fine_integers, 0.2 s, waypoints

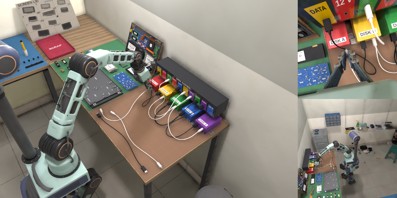R 662 191 51, 34 0 -94, 1 -100 0, 10. Base. Camera -32 -771 1082, 42 59 -69, 80 -59 -1
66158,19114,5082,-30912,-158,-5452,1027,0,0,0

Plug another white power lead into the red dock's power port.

66303,19083,5084,-30918,-151,-5446,48,1,-2,-1
